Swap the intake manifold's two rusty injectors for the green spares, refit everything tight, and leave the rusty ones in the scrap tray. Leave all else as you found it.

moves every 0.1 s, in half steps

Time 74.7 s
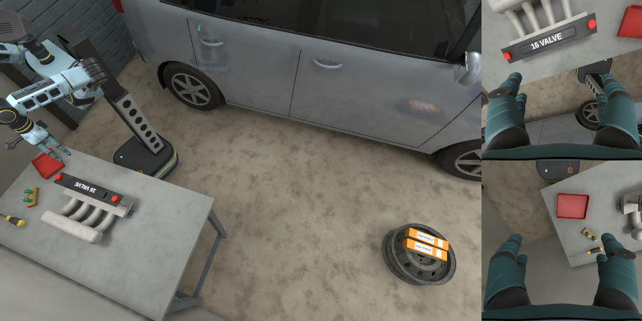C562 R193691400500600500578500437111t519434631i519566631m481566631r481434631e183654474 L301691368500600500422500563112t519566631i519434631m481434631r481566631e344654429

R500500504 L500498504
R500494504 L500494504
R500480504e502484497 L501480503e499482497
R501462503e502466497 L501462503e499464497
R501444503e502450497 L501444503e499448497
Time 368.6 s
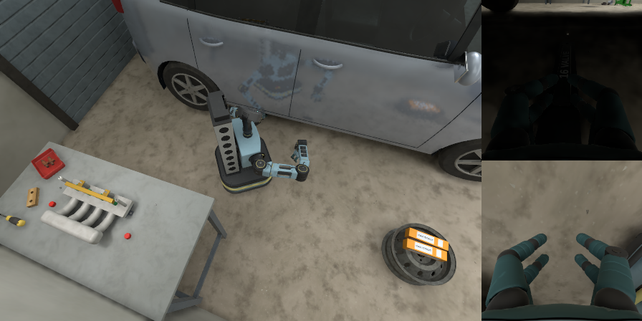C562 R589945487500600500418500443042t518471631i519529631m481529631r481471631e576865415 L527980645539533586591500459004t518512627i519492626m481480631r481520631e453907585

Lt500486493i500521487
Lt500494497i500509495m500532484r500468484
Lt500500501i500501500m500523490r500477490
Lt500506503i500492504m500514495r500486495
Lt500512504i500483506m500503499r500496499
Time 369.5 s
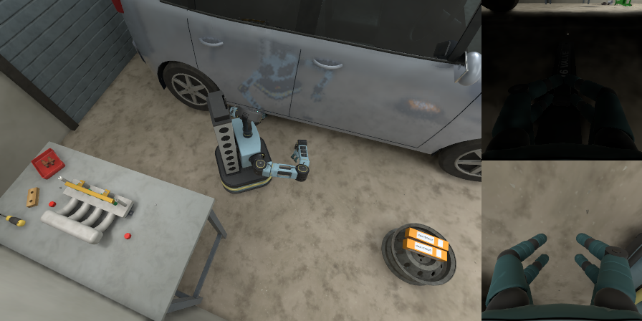C562 R589945487500600500418500443042t518471631i519529631m481529631r481471631e576865415 L527980645539533586591500459000t518508625i519497623m481480630r481520630e453907585

Lt500487494i500519489
Lt500495498i500508496m500530485r500470485
Lt500501501i500499501m500521491r500479491
Lt500507503i500490504m500512496r500488496
Lt500512504i500483506m500503499r500497499
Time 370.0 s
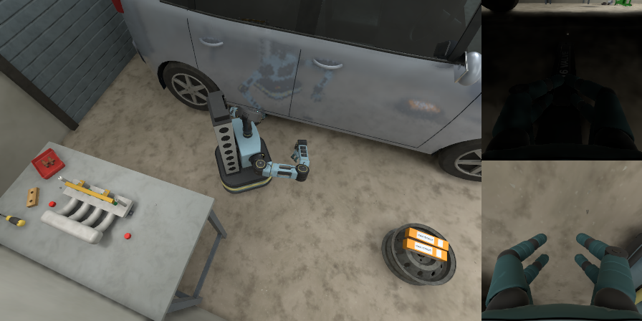C562 R589945487500600500418500443042t518471631i519529631m481529631r481471631e576865415 L527980645539533586591500459003t518513628i519493625m481479630r481521631e453907585

Lt500506502i500491503m500509497r500490497
Lt500492497i500511495m500524490r500475490
Lt500480490i500528484m500537480r500463480
Lt500482491m500537479r500463479
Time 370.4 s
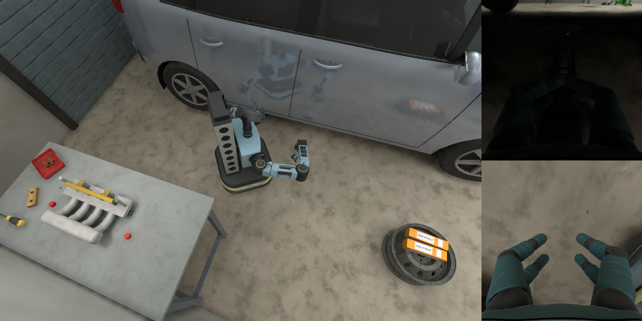C562 R589945487500600500418500443042t518471631i519529631m481529631r481471631e576865415 L527980645539533586591500459000t518508625i519498623m481480630r481520630e453907585

Lt500490495i500515491
Lt500497499i500506497m500529487r500472487
Lt500503501i500497501m500520492r500481492
Lt500509504i500488505m500510497r500490497
Lt500512504i500483506m500503499r500497499
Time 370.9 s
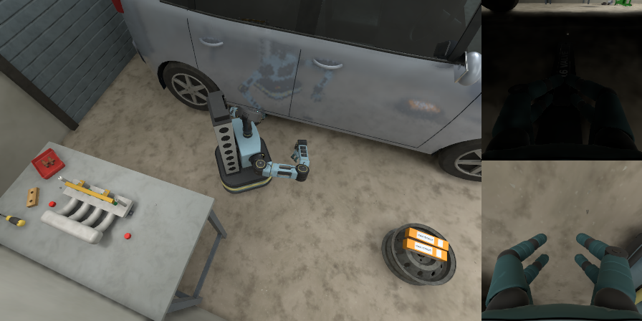C562 R589945487500600500418500443042t518471631i519529631m481529631r481471631e576865415 L527980645539533586591500459006t518514628i519492626m481479631r481521631e453907585

Lt500504502i500493503m500511497r500489497
Lt500490496i500513494m500526489r500474489
Lt500479489i500529483m500537479r500462479
L501498498t500482491i500525485r500463479e492512483
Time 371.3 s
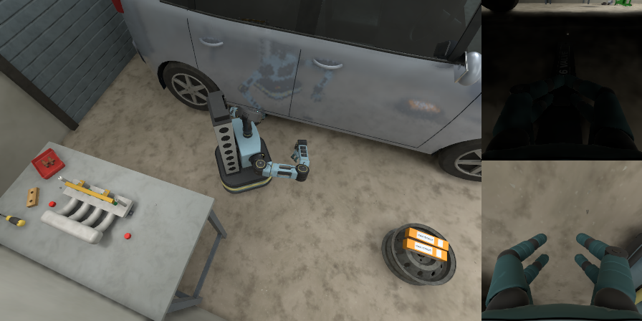C562 R589945487500600500418500443042t518471631i519529631m481529631r481471631e576865415 L527980645539533586591500459000t518508625i519498623m481480630r481520631e453907585

Lt500490495i500514491e483530456
Lt500497499i500506497m500528487r500472486e477546431
Lt500503501i500497501m500519492r500480492e482552416
Lt500509504i500488505m500510497r500490497e490554406
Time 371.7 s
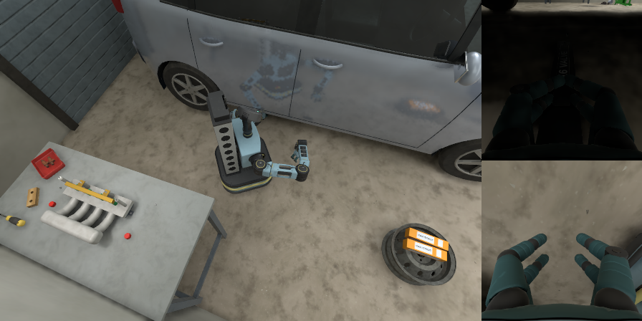C562 R589945487500600500418500443042t518471631i519529631m481529631r481471631e576866415 L527980645539533586591500459000t518510626i519496624m481480630r481520631e450914575

Lt500512504i500483506m500503499r500497499e502554402
Lt500505502i500493503m500511497r500489496e513552400
L496498500t500490496i500513494m500526489r500474489e521544410
Lt500479490i500529483m500537479r500463479e518528438
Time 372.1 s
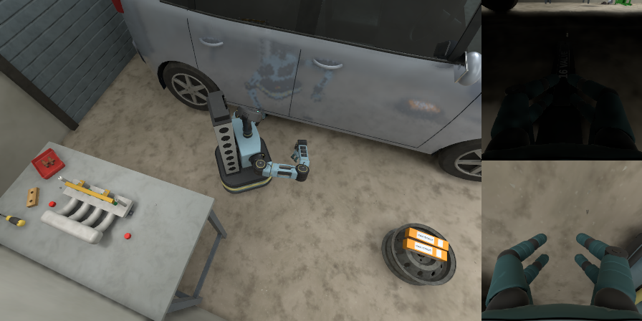C562 R589945487500600500418500443042t518471631i519529631m481529631r481471631e576866415 L527980645539533586591500459002t518512627i519493625m481480630r481520631e452922560

Li500525485r500463479
Lt500490495i500514491
Lt500497499i500505498m500528487r500472487
Lt500503502i500497502m500519493r500480493
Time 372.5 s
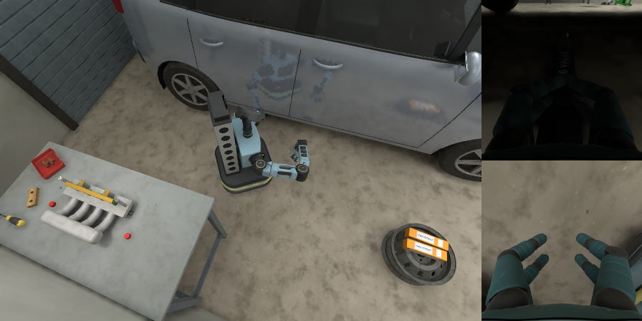C562 R589945487500600500418500443042t518471631i519529631m481529631r481471631e576865415 L527980645539533586591500459000t518509626i519498623m481480630r481520631e453924556

Lt500509504i500488505m500510497r500490497
Lt500512504i500483506m500503499r500497499
Lt500503501i500494503m500513496r500487496
Lt500489495i500514493m500527488r500473488
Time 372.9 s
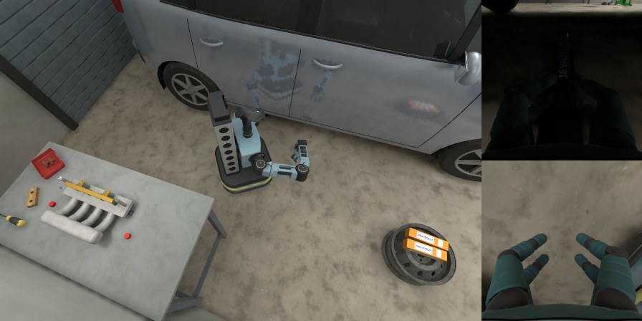C562 R589945487500600500418500443042t518471631i519529631m481529631r481471631e576865415 L527980645539533586591500459014t518517629i519486628m481479631r481521631e453924556

Lt500479489i500529483m500537479r500462479
Lt500483491i500524485r500463479
L498498503t500491496i500514492m500535481r500464480
L493498507500496500500t500498499i500505497m500527487r500472486
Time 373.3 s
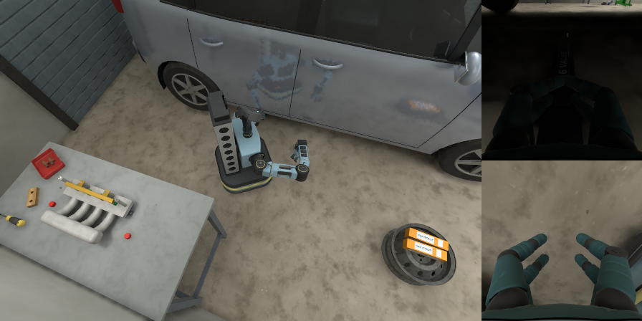C562 R589945487500600500418500443042t518471631i519529631m481529631r481471631e576865415 L526980645539533586591500459000t518508625i519498623m481480630r481520631e453924556

L487498513500494500500t500504502i500496502m500518493r500481493
L482498517500492500500t500510504i500487505m500509497r500491497
L480498521500490500500t500512504i500483506m500503499r500497499
L479498522500490500500t500503501i500495502m500513496r500488496
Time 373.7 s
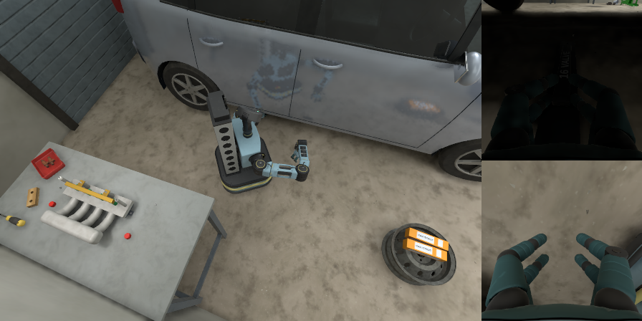C562 R589945487500600500418500443042t518471631i519529631m481529631r481471631e576865415 L523980648535533588593500463017t518519629i519486628m481478631r481521631e454924556

L483496527500492500500t500488495i500515493m500528488r500473488
L489496529500494500500t500478490i500529483m500538479r500463479
L500496533t500483492i500524486
L506498535500496500500t500491496i500514492m500536480r500465481
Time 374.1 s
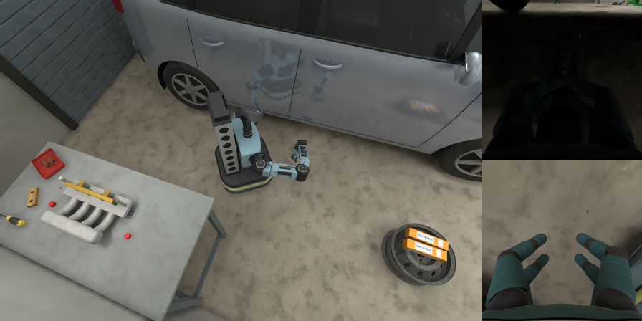C562 R589945487500600500418500443042t518471631i519529631m481529631r481471631e576865415 L522980653532533589594500466000t518508625i519498623m481480631r481519630e455924558

L511498540t500497499i500505498m500528487r500473488
L512498541t500504502i500496502m500519493r500482493
L515498540t500510504i500487505m500509497r500492498
L515498540t500512504i500483506m500504499r500497499
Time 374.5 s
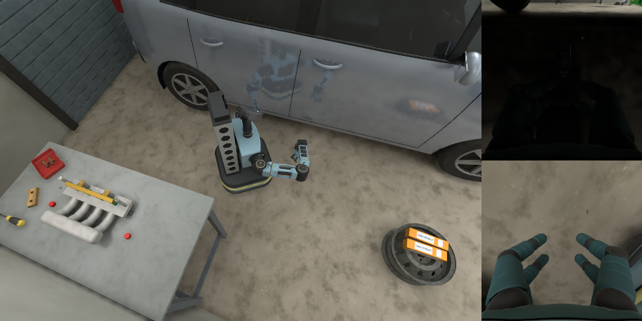C562 R589945487500600500418500443042t518471631i519529631m481529631r481471631e576865415 L524980660531533589594500467008t518515629i519491626m481479631r481520631e459924563

L516496538t500503501i500495502m500513496r500488496
L513496536t500488495i500515492m500528488r500473488
L510496530t500479489i500529482m500538479r500463479
L509498520t500483491i500524485m500537479
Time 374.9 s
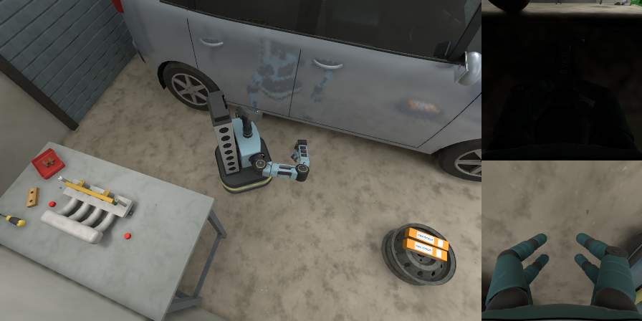C562 R589945487500600500418500443042t518471631i519529631m481529631r481471631e576865415 L526980665531533589594500467000t518508625i519498622m481480631r481520630e464923567

L505498510t500491496i500513492m500536480r500464480
Lt500498499i500504498m500528487r500472487
Lt500504502i500496503m500519493r500481493
Lt500510504i500487506m500509497r500491497
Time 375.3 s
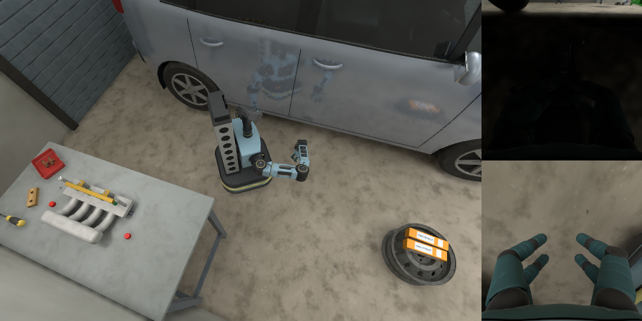C562 R589945487500600500418500443042t518471631i519529631m481529631r481471631e576865415 L526980666531533589594500467000t518511627i519496624m481480631r481520631e465923568

Lt500512505i500483507m500503499r500497499
Lt500503501i500495502m500513496r500487496
Lt500488495i500515492m500527488r500473488
Lt500478489i500529482m500537479r500462479
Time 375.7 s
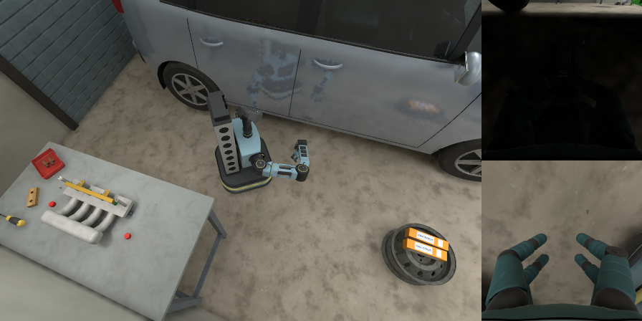C562 R589945487500600500418500443042t518471631i519529631m481529631r481471631e576865415 L526980666531533589594500467000t518511627i519494625m481480631r481520631e465923568

Lt500483491i500524485m500537479r500463479
Lt500492496i500513493m500535481r500465481
Lt500498500i500504499m500527488r500473488
Lt500505502i500495502m500518493r500482493
Lt500510504i500487506m500508498r500492498
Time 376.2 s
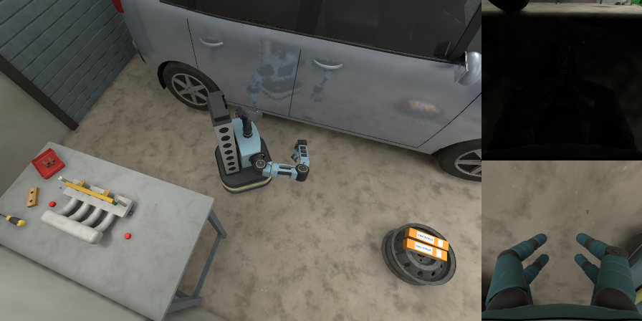C562 R589945487500600500418500443042t518471631i519529631m481529631r481471631e576865415 L526980666531533589594500467000t518511627i519495624m481480631r481520631e465923568

Lt500512504i500483506m500503499r500497499
Lt500502501i500496502m500513496r500487496
Lt500488495i500516492m500528488r500473488
Lt500478489i500529482m500538478r500463478
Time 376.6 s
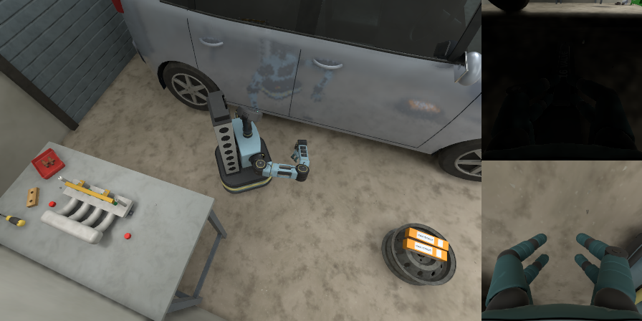C562 R589945487500600500418500443042t518471631i519529631m481529631r481471631e576865415 L526980666531533589594500467000t518510627i519495625m481480631r481520631e465923568

Lt500483491i500524485m500537479r500463479
Lt500491496i500513492m500536480r500464480
L503496499t500498499i500505498m500528487r500472487
L506496499501502498500t500504502i500496503m500519493r500481493
L512498496501504498500t500510504i500487505m500509497r500491497
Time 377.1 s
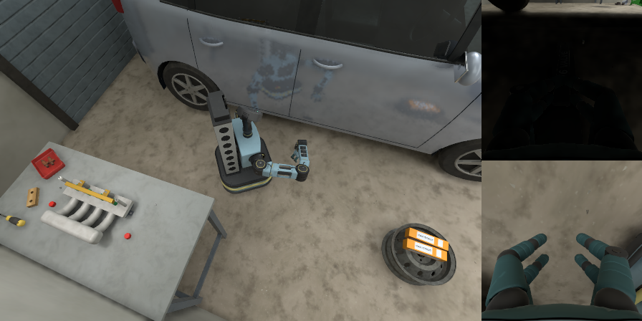C562 R589945487500600500418500443042t518471631i519529631m481529631r481471631e576865415 L527980666532533589594500467000t518510626i519497624m481480631r481520631e465923568

L517498492500506500500t500512504i500483506m500503499r500497499
L520498491500508500500t500504501i500494502m500511496r500488496
L522498491500508500500t500489495i500514493m500526488r500474488
L520496491t500478490i500529483m500537479r500462479
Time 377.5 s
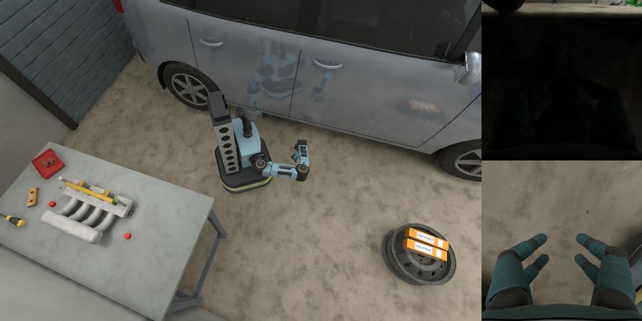C562 R589945487500600500418500443042t518471631i519529631m481529631r481471631e576865415 L530980665535533588593500463010t518515628i519489627m481480630r481521631e466923569

L519496493500506500500i500525485
L516496493500506500500t500491495i500514491
L516498493500506500500t500497499i500505497m500527487r500471486
L514498492500506500500t500503502i500497502m500518493r500479492
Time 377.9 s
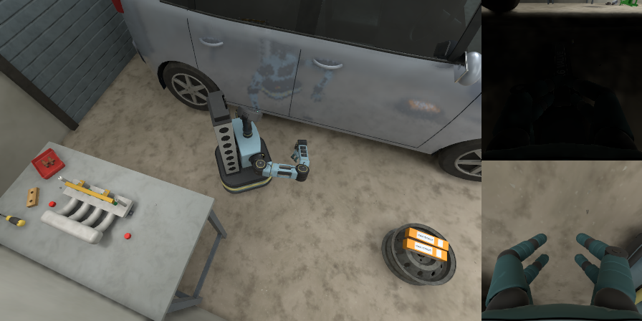C562 R589945487500600500418500443042t518471631i519529631m481529631r481471631e576865415 L533980664537533587592500460000t518509625i519498623m481481630r481521631e466923569

L514498492500506500500t500509504i500488506m500509498r500489497
L514496492500506500500t500512505i500483507m500502500r500496499
L514496492500506500500t500505502i500493503m500510497r500488496
L514496492500506500500t500490495i500513493m500525489r500473488
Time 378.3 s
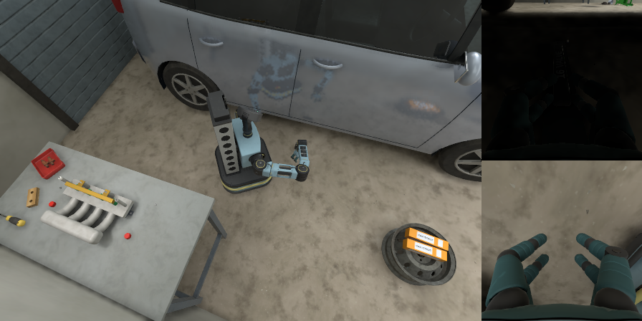C562 R589945487500600500418500443042t518471631i519529631m481529631r481471631e576865415 L535980663540533585591500458017t518519630i519485629m481480630r481522631e467923569

L514498492501506498500t500478489i500529482m500536480r500461478
L514498492t500482491i500525484r500462478
L514498492500506500500t500491495i500514491
L514498492500506500500t500497498i500505497m500527487r500470485
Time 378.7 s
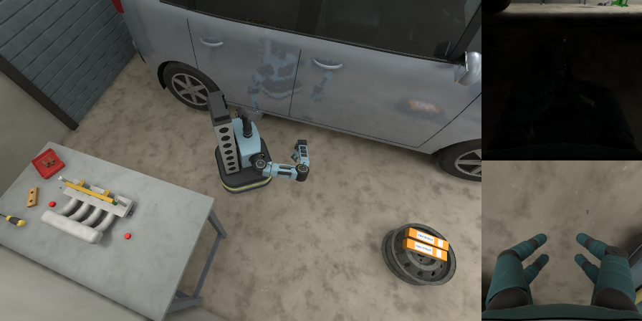C562 R589945487500600500418500443042t518471631i519529631m481529631r481471631e576865415 L538980661542533584589500455000t518508625i519498622m481481630r481521631e467923569

L514496492500506500500t500503502i500497502m500518493r500479492
L514496492500506500500t500509504i500488506m500509498r500489497
L515496491t500512505i500483507m500502500r500496499
L515498491500506500500t500505502i500493503m500510497r500488496
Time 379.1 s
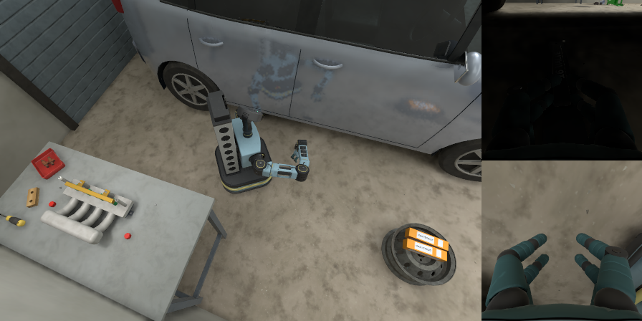C562 R589945487500600500418500443042t518471631i519529631m481529631r481471631e576865415 L540980660545533583588500452011t518516629i519489627m481480631r481522632e468923569

L513498491t500490495i500513493m500525489r500473487
L513498491502506501500t500478489i500529482m500536479r500461477
L513496491500506500500t500482491i500525485m500536480r500462478
L515496491500506500500t500491495i500514491m500535480
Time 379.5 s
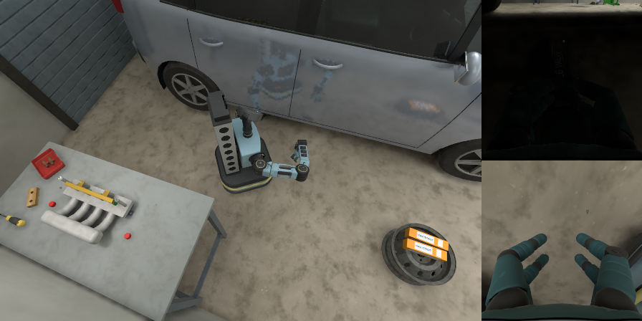C562 R589945487500600500418500443042t518471631i519529631m481529631r481471631e576865415 L543980659547533582587500450000t518508625i519498623m481481630r481521631e468923569

L515496491500506500500t500497499i500505497m500527487r500471486
L515498491500506500500t500503502i500497502m500518493r500479492
L513498491500506500500t500509504i500488506m500509498r500489497
L513498491501506498500t500513505i500483507m500502500r500496499
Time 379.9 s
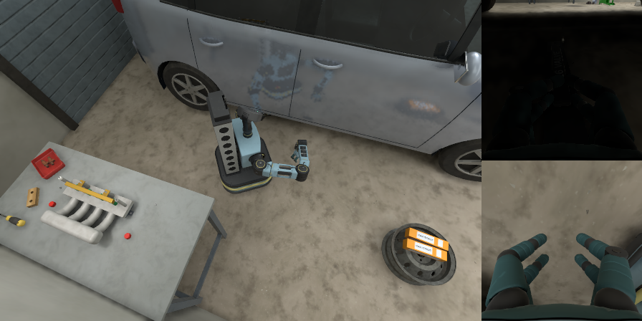C562 R589945487500600500418500443042t518471631i519529631m481529631r481471631e576865415 L545980657550533580585500447001t518512627i519494625m481480630r481521631e469923569

L513496491t500505502i500493503m500510497r500488496
L513496491500506500500t500490495i500513493m500525489r500473488
L513496491500506500500t500478489i500529482m500536480r500461478
L513498491i500525484
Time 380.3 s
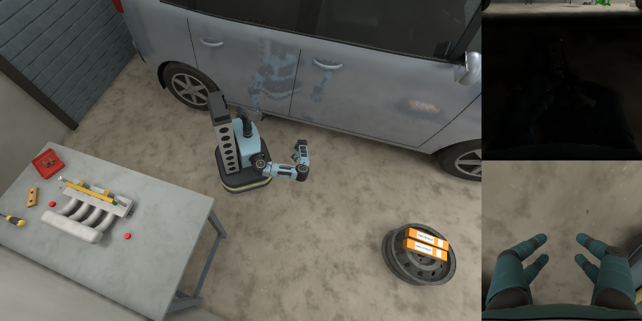C562 R589945487500600500418500443042t518471631i519529631m481529631r481471631e576865415 L547980656552533579583500445000t518509625i519497623m481481630r481521631e469923569

L509498494500504500500t500490495i500514491
L506498494t500497499i500505497m500527487r500470485
Lt500503502i500497502m500519493r500479492
Lt500509504i500488505m500509497r500489496
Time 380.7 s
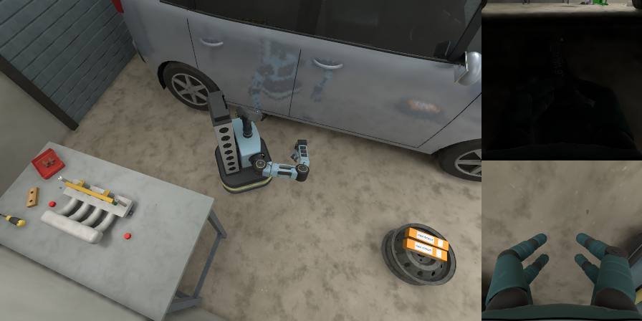C562 R589945487500600500418500443042t518471631i519529631m481529631r481471631e576865415 L549980655553533578583500444000t518509626i519497623m481481630r481521631e469923569

Lt500512505i500483507m500502500r500496499
Lt500505502i500493503m500510497r500488496
Lt500490495i500513494m500525489r500473488
Lt500478489i500529482m500537479r500462478
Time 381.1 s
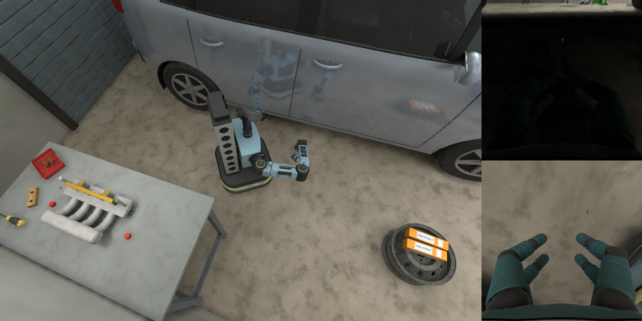C562 R589945487500600500418500443042t518471631i519529631m481529631r481471631e576865415 L549980655553533578583500444010t518515629i519489627m481480630r481521631e469923569

Lt500482491i500525485m500536480
Lt500491496i500514492m500535481r500464480
Lt500498499i500505498m500527488r500472487
Lt500504502i500496502m500518493r500481492
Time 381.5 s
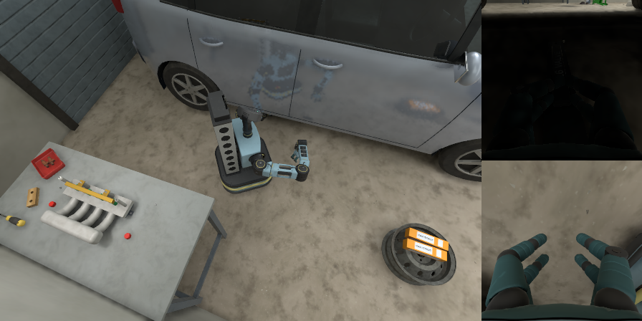C562 R589945487500600500418500443042t518471631i519529631m481529631r481471631e576865415 L549980655553533578583500444000t518509626i519498623m481480630r481520631e469923569

Lt500510504i500487505m500508498r500491497
Lt500512504i500483506m500503499r500497499
Lt500504501i500494503m500511497r500488496
Lt500489495i500514493m500526489r500473488
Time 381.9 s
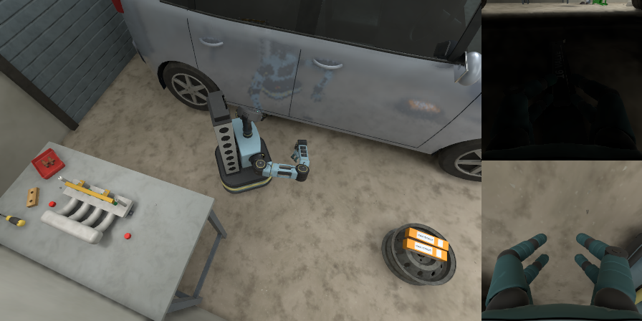C562 R589945487500600500418500443042t518471631i519529631m481529631r481471631e576865415 L549980655553533578583500444018t518519629i519485628m481479630r481521631e469923569

Lt500478490i500529483m500537480r500462479
hold
Lt500491495i500514491
Lt500497499i500506497m500528487r500471486
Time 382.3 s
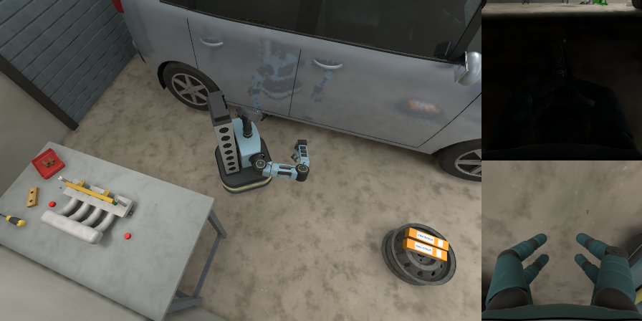C562 R589945487500600500418500443042t518471631i519529631m481529631r481471631e576865415 L549980655553533578583500444000t518508625i519498623m481480630r481520631e469923569

Lt500503502i500497502m500519493r500480492
Lt500509504i500488505m500509497r500490497
Lt500512504i500483506m500503499r500497499
Lt500505502i500493503m500511497r500489497
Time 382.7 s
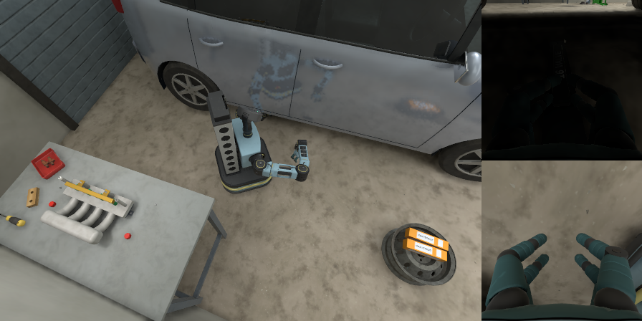C562 R589945487500600500418500443042t518471631i519529631m481529631r481471631e576865415 L549980655553533578583500444011t518516629i519489627m481479631r481521631e469923569

Lt500490496i500513494m500526489r500474489
Lt500479490i500529483m500537479r500462479
Li500525485r500463479
Lt500490495i500514491
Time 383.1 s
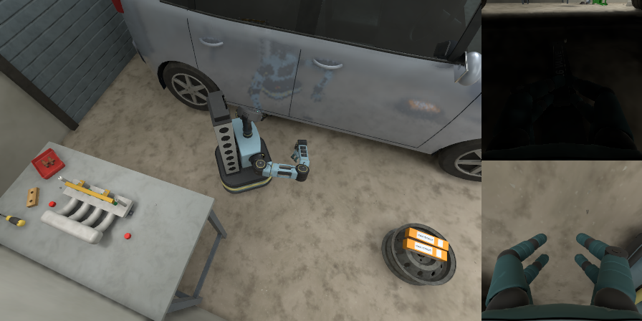C562 R589945487500600500418500443042t518471631i519529631m481529631r481471631e576865415 L549980655553533578583500444000t518508626i519498623m481480630r481520631e469923569

Lt500497498i500505497m500528486r500471486
Lt500503501i500497501m500519492r500480492
Lt500509504i500488505m500510497r500490497
Lt500512505i500483507m500503499r500497499
Lt500504502i500493504m500511497r500489497
